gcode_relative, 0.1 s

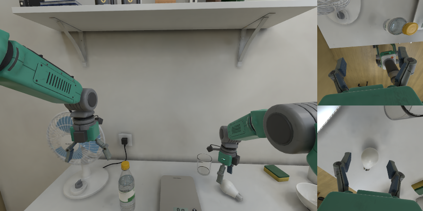R 672 -368 79, 0 0 -100, 57 -82 0, 88. L 590 199 259, 0 0 -100, 0 -100 0, 116. Base. Camera 138 -9 558, 97 -8 -23, -8 -100 0

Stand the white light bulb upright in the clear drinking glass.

T1 G91 G1 X-0.1 Y0.0 Z-15.1
